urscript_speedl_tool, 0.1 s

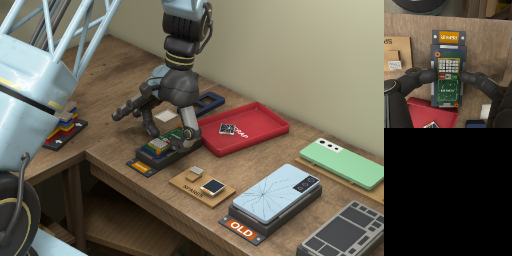R -46 767 1158, -17 98 -14, -72 -3 69, 39, tips 0 -32 158, 30 125 157, 0 30 160, -30 123 159. Camera 806, 1 53 85, 100 -2 0

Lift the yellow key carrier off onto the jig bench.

speedl(in_tool([0.000, 0.000, 0.000, 0.00, 0.00, 0.00]), a=5)
rq_move(196)
set_thumb([0.000, 0.028, 0.000])
set_index([0.000, 0.000, 0.000])
set_middle([0.000, -0.036, -0.008])
set_ring([0.000, 0.000, 0.000])
